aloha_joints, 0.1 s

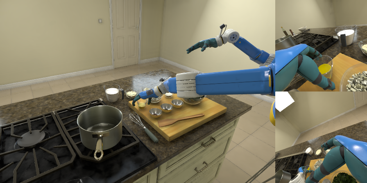R joints 35 55 -15 115 -114 58 -85, 608 -128 377, 16 91 -38, 93 -27 -26, 96, tips 15 -12 123, 21 106 124, 4 106 125. L joints 68 33 -87 66 -151 71 -42, 745 188 64, 42 -7 -91, -46 -88 -14, 86, tips 15 4 125, 21 -97 126, 4 -97 125. Torso joints 784. Camera 118 851 618, 63 -63 -46, -70 -72 2
[1.183, 0.575, -1.517, 1.144, -2.638, 1.237, -0.735, 0.89, 0.015, 0.004, 0.125, 0.021, -0.097, 0.126, 0.004, -0.097, 0.125, 0.612, 0.953, -0.258, 2.011, -1.987, 1.011, -1.482, 1.00, 0.015, -0.012, 0.123, 0.021, 0.106, 0.124, 0.004, 0.106, 0.125, 0.784]

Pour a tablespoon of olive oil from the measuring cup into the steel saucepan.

[1.199, 0.563, -1.554, 1.122, -2.617, 1.217, -0.718, 0.90, 0.015, 0.004, 0.125, 0.021, -0.097, 0.125, 0.004, -0.097, 0.125, 0.612, 0.953, -0.258, 2.011, -1.986, 1.011, -1.482, 1.00, 0.015, -0.012, 0.123, 0.021, 0.106, 0.124, 0.004, 0.106, 0.125, 0.784]
